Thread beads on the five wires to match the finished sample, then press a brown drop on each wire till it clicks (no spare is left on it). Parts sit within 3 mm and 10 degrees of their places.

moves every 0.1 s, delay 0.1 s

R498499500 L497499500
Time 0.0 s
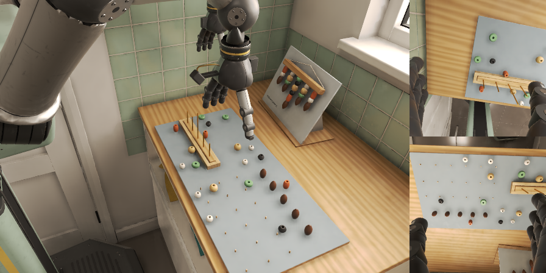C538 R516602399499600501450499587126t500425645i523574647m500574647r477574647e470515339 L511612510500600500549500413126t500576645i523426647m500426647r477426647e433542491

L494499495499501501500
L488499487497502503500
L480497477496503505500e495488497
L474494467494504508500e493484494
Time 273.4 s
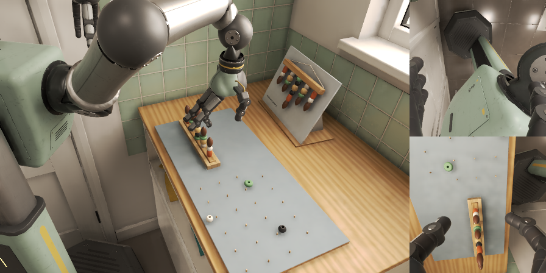C538 R515620421493600498409493460069t500456644i523603629m500543646r477598633e474540362 L424578455493598480537484409126t500576645i523426647m500426647r477426647e347517459

Rr500504496
hold
hold
hold
Rr500504496
hold
hold
hold
Rr500504496
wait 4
Rr500504496
hold
hold
hold
Rr500504497
hold
hold
Rr500504496
done
